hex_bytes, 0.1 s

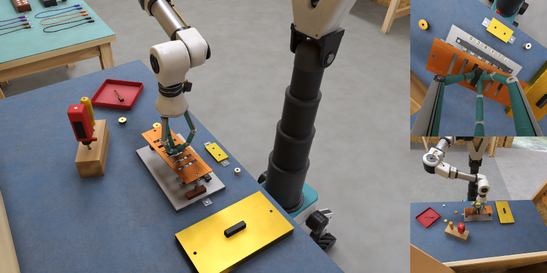R -88 708 738, 0 100 0, 52 0 -85, 8, tips 0 -17 199, 7 5 197, -2 5 198. Base. Camera 808, 0 67 75, 100 0 0

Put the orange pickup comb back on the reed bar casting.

800800800800800800FFB800800800800800800800800800800800800
